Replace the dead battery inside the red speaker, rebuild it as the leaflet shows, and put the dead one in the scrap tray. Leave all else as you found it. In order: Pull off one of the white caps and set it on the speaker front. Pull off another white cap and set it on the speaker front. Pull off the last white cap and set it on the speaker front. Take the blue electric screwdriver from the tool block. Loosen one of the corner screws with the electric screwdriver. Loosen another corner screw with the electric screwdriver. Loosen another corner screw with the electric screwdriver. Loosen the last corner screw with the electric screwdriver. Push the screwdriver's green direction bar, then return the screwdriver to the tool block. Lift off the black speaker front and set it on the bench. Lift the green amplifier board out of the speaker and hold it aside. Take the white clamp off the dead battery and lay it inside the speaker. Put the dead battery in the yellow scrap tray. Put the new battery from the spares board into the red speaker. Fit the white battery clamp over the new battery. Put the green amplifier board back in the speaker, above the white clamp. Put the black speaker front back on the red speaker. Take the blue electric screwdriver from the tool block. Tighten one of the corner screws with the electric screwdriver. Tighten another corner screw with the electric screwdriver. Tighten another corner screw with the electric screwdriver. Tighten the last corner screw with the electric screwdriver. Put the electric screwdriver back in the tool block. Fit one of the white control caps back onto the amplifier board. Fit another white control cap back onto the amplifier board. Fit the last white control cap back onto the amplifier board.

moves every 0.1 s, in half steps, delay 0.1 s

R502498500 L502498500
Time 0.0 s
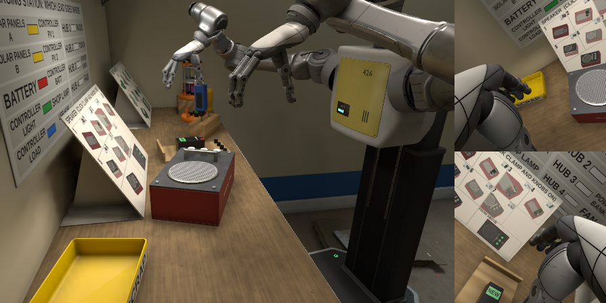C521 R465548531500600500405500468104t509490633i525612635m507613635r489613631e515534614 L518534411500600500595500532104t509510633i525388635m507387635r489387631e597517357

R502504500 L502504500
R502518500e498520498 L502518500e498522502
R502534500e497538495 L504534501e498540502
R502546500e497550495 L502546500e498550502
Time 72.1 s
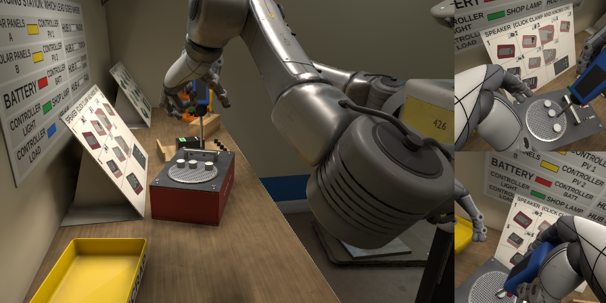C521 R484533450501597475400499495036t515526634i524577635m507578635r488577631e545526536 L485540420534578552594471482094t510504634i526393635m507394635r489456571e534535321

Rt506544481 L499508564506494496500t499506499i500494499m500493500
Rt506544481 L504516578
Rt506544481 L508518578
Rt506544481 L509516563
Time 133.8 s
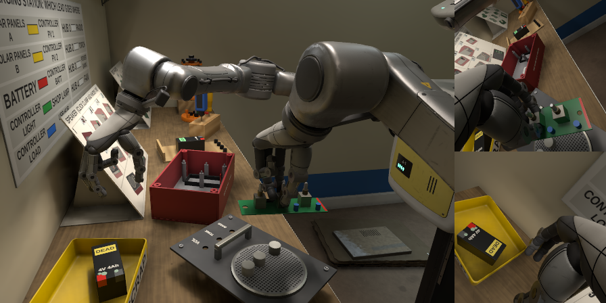C521 R447575402515599501414514451059t512513634i526589636m506588636r489544571e521534482 L522565366500600500539500408008t517462633i526435635m506440633r489454560e575547275

R515500607500470498500 Lt493483494
R515500609500472498500 Lt493483494
R517500609502472500500e518506579 Lt493483494
R517498609502472500500e522504574 Lt493483494
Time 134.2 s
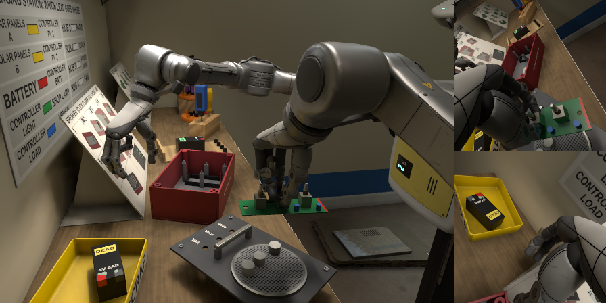C521 R450575424514599505426514434059t512513634i526589636m506588636r489544571e524536502 L522565366500600500539500408008t517462633i526435635m506440633r489454560e575547275

R517498609502472500500e521506567 Lt493483494
R517500609500472498500e523508560 Lt493483494
R515502609500472498500e522508554 Lt493483494
R515500609502472500500 Lt493483494
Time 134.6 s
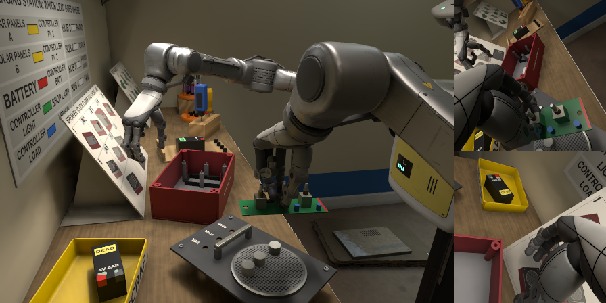C521 R453575447512599509441514420059t512513634i526589636m507588636r489544571e530537517 L522565366500600500539500408008t517462633i526435635m506440633r489454560e575547275

R517500607502472500500 Lt493483494
R517500609502472500500 Lt493483494
R515498609502472500500 Lt493483494
R515500607502472500500 Lt493483494
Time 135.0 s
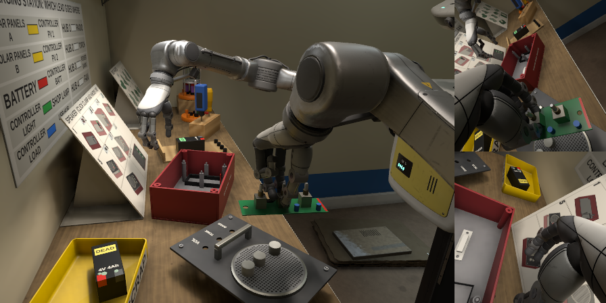C521 R455574470508599512459514410059t512513634i526589636m507588636r489544571e536538528 L522565366500600500539500408008t517462633i526435635m506440633r489454560e575547275

R517500607502472500500e514498523 Lt493483494m501499501
R517500607502472498500e513494517 Lt493483494
R517500609502472500500 Lt493483493
R517500607502472500500 Lt493483493
